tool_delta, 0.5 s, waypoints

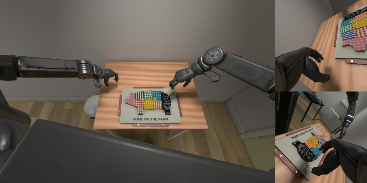R 218 492 316, -1 100 0, -99 -1 -14, 54, tips 12 5 104, 20 72 105, 5 72 105, -8 34 55, -18 33 49. L -154 543 376, 0 100 0, -73 -1 -68, 47, tips 13 -9 105, 20 -69 105, 5 -69 106, -8 -34 55, -18 -33 50. Base. Head 12 60. Camera 631, 0 87 50, 100 0 0

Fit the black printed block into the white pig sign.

R492495491501500500500t500501499i500500500m500500500r500500500l501499500 L500500500t500500500i500500500m500500500r500500499l500500500 B500500500
